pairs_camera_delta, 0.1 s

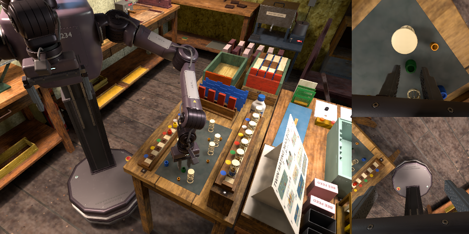R -292 -45 588, -2 74 68, -90 28 -33, 110. L 36 216 986, -2 74 67, -96 18 -22, 32. Base. Camera 864, 2 -74 -68

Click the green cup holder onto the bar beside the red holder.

R: position x=+0 y=+0 z=+0 rotation rx=+0.0 ry=-0.1 rz=+0.1 | L: position x=+0 y=+5 z=+4 | base forward=+0 left=+0 turn_left=+0.0
